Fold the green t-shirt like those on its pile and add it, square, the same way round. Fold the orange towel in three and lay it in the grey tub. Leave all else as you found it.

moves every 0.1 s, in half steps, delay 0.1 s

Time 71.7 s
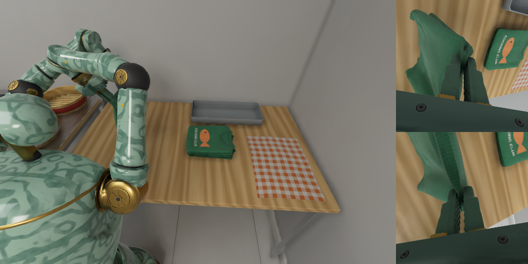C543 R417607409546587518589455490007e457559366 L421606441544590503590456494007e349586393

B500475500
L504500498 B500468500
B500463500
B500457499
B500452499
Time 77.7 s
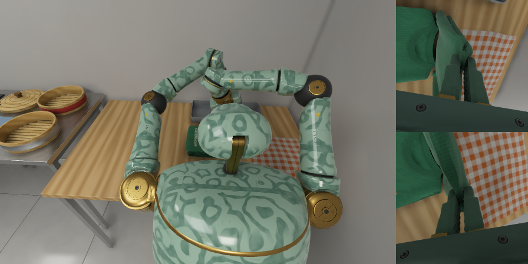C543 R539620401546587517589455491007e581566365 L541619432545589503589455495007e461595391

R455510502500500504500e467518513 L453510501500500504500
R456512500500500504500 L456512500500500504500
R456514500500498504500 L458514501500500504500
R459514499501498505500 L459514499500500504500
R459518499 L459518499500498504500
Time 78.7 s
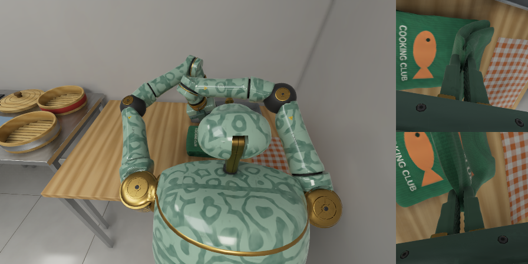C543 R515630402538591518593463493007e563575370 L517629433537593503593463496007e441599390

R467530501501498505500 L468530500500498504500
R468530500500498504500 L469530501499498506500
R469532501501498505500 L469532501500500507500
R472534500500500507500 L470534499501500505500
R472538500500500507500 L473536498500500504500
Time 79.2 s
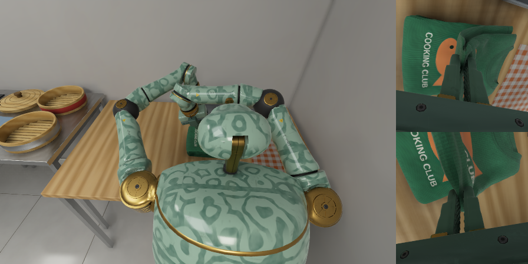C543 R506638402533593519594468494007e558582373 L508638434532595503595468496007e434603388

R474538501501498505500 L475538499499500506500
R475538499500498504500e488534512 L475538499500500507500
R478538499500498507500 L478538499500500507500
R481540501 L479540500500498507500
R484540500501498505500 L482540499501498505500
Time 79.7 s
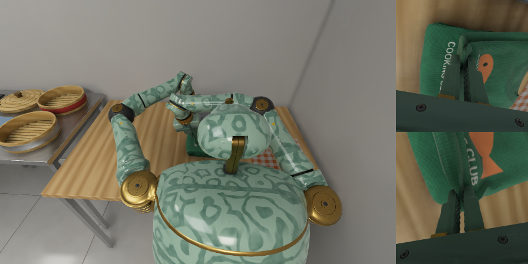C543 R498649402527594519596473494007e554591376 L500649434526596503596474496007e430607388

R482540499500498507500 L482540499500500504500
R487538499 L487536499500500504500
R491532499500500504500 L491532499500500504500
R494522499 L494524499
R496516500501500503500 L496516500501498503500
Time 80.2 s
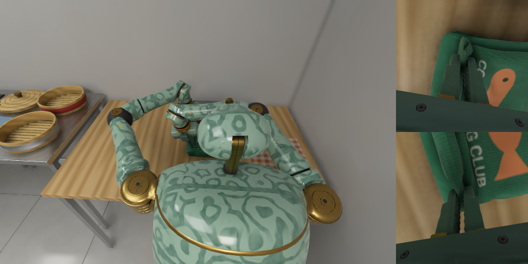C543 R494660402523595519597477495007e553598378 L496660434522597504597478497007e427612387

hold
R500506500 L498508499
hold
hold
hold
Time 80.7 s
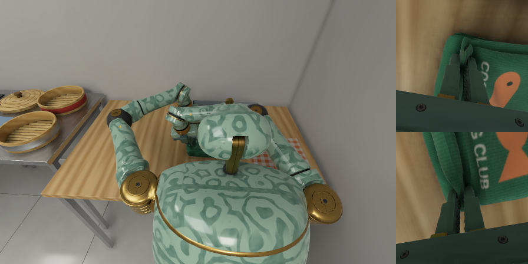C543 R494662402522596520598478495007e552600379 L496661434522598504598479497008e427612387

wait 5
R496500500500498504515 L496500500500500504514
R490496501499498509523 L488496500499500509523
R485496503500498512500 L486494501500500512500
R479494500502500513504 L479494500501500514503
R475496499501498514500 L475496499502500517500
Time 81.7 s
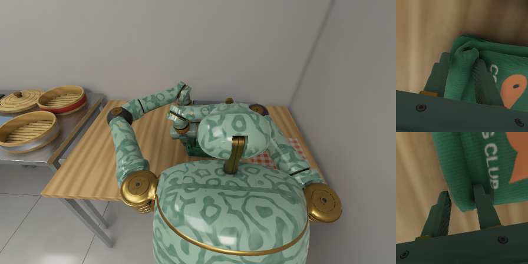C543 R491662403515597520599485496034e554600379 L493661434515599504599485497034e427611387

R472498500500498516500 L472496500502500517500
R471498502502498517500 L471498502501500514500
R472496500503498515503 L471496502501500514504
R475490499500498512500 L475490499500500512500
R479480500499498509500 L481480501501500510500
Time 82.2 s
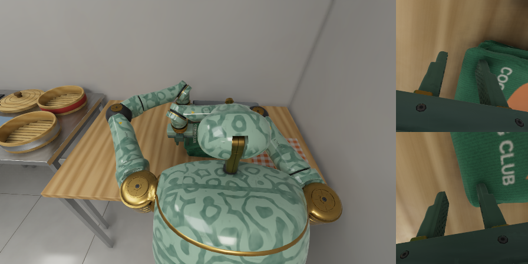C543 R483661403501598521600499498037e554603381 L485660435500600505600500497038e428606386

R489462498501500505500e499492497 L491462499
R504444498 L504442498
R523432497499500497500 L523428497499500497500
R535430495500500493503 L534430497500500493503
R527454497 L525456496
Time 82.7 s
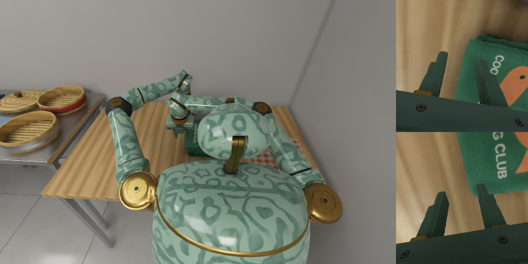C543 R484647403500598521600501498038e556598379 L486646435499600505600501497038e431598385

L508484498
hold
hold
hold
hold
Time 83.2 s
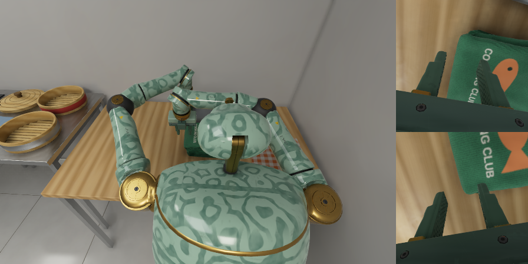C543 R487644403501598521600500498040e557593378 L488642435500600505600500497041e432596385

hold
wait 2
B498501497
B493505487
B486511473
B480517460
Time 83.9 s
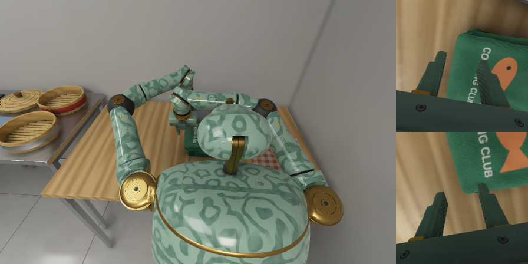C543 R488644402501598521600500496040e558593377 L490643434500600505600500496041e433596386

B474521449
B470525440
B467528433
B465530428
B464530428
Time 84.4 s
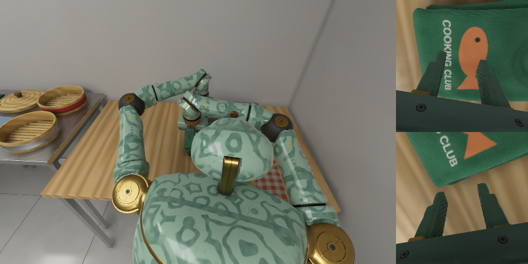C543 R500644393506598520597500476040e563593354 L509642424501600505597500475041e443596388

B465529430
B468526436
B471523443
B477519454
B482514465
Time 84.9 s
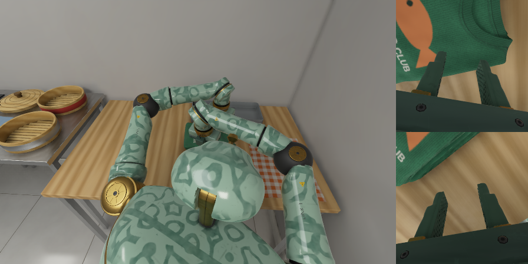C543 R512644378511598518588500452040e564593324 L528642405503600505587500451041e456596388

B489508479
hold
hold
R503500499 B500500500
R513498489500502500500
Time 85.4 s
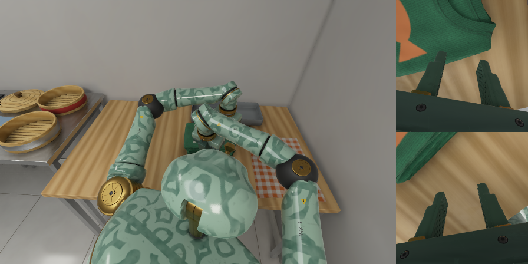C543 R515644374512598517584500446040e562593316 L533643400503600504584500445041e459596387

R528498479502504501500
R549500471502508504500 L503498499499502502500
R565502464502510504500
R580502463502510504500 L505498499496502502500
R592502466500512504503 L507498500496502502503
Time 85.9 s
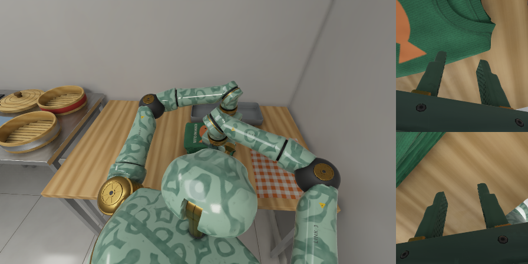C543 R525644368511598519581502441040e575593311 L533643400502600504583500444041e460596387

R599504474497518505500 L510498499499502502500
R600504480495522504500e568514459 L510498499499502502500
R601504482496522502500 L513498498497504501500
R599504486496522502500 L514500496497506501500
R599504489495522504500 L519500495499512497500
